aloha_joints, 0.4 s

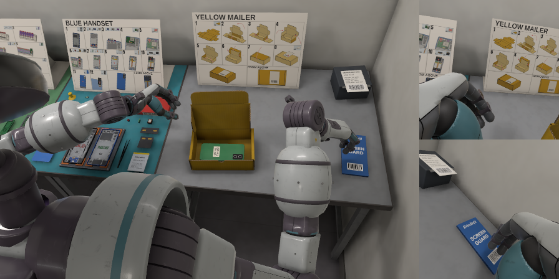R joints 25 29 13 117 -4 -108 55, 563 -550 93, -1 1 -100, 35 -94 -1, 96, tips 21 0 153, 30 116 155, 6 116 154. L joints 64 40 -63 120 23 -60 98, 663 -31 134, 11 -63 -77, -98 -18 0, 36, tips 22 -30 153, 30 -86 155, 6 -86 155. Torso joints 496. Base. Camera -84 -364 986, 58 17 -79, 16 -98 -10
[1.108, 0.704, -1.096, 2.091, 0.393, -1.044, 1.714, 0.30, 0.022, -0.030, 0.153, 0.030, -0.086, 0.155, 0.006, -0.086, 0.155, 0.444, 0.500, 0.233, 2.040, -0.064, -1.882, 0.967, 0.80, 0.021, 0.000, 0.153, 0.030, 0.116, 0.155, 0.006, 0.116, 0.154, 0.496, 0.000, 0.000, 0.000]

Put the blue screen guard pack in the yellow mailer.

[1.108, 0.704, -1.097, 2.090, 0.394, -1.043, 1.714, 0.30, 0.022, -0.030, 0.153, 0.030, -0.087, 0.154, 0.006, -0.086, 0.154, 0.596, 0.499, 0.236, 1.776, -0.207, -1.885, 1.102, 0.80, 0.022, 0.000, 0.153, 0.030, 0.116, 0.154, 0.006, 0.116, 0.154, 0.496, 0.000, 0.000, 0.000]
